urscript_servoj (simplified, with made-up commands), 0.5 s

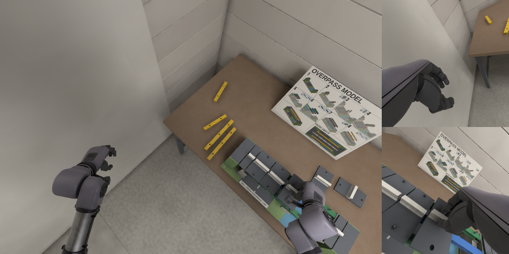R joints -49 31 120 -20 -53 81, 231 -437 161, 4 -1 -100, 73 -69 4, 6, tips 15 34 124, 21 56 126, 5 56 125, -12 43 56, -28 40 51. L joints -25 21 128 11 -65 14, 350 331 208, -1 0 -100, -100 0 1, 32, tips 15 -23 124, 23 -70 125, 5 -70 125, -11 -40 66, -27 -37 59. Torso joints 698. Base. Head 0 69. Camera 216 0 935, 36 0 -93, 0 -100 0
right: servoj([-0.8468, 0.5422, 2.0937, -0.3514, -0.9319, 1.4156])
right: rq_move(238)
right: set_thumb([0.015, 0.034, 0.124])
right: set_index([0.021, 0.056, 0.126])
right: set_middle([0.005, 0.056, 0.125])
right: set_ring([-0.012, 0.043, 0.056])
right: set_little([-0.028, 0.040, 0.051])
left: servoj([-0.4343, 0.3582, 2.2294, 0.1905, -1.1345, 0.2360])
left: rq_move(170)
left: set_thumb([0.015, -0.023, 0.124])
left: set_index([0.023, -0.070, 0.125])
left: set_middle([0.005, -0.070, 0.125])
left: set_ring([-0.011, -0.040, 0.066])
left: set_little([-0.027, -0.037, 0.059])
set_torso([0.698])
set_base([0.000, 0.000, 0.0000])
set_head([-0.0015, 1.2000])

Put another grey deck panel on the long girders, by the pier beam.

right: servoj([-0.8222, 0.5066, 2.0282, -0.3699, -0.8691, 1.4297])
right: rq_move(255)
right: set_thumb([0.017, 0.056, 0.116])
right: set_index([0.020, 0.042, 0.120])
right: set_middle([0.005, 0.047, 0.121])
right: set_ring([-0.012, 0.042, 0.056])
left: servoj([-0.4338, 0.3573, 2.2292, 0.1902, -1.1348, 0.2354])
left: rq_move(169)
left: set_thumb([0.015, -0.022, 0.124])
left: set_ring([-0.012, -0.040, 0.066])
left: set_little([-0.027, -0.038, 0.059])
set_head([-0.0038, 1.2000])
